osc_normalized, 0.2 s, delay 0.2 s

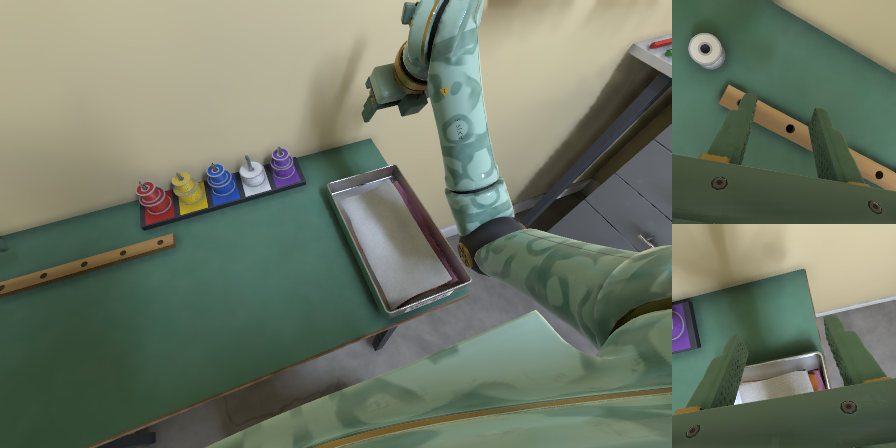R 562 -276 170, 50 -1 -86, -1 -100 0, 65. L 537 429 106, 48 13 -87, 28 -96 1, 45. Base. Head -20 57. Camera 146 -24 523, 51 -19 -84, -35 -94 0

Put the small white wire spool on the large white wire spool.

[0.000, 0.000, 0.000, 0.000, 0.000, 0.000, -0.18, -0.023, 0.174, -0.020, 0.012, 0.002, 0.069, 0.19, 0.000, 0.000, 0.000, 0.000, 0.000]
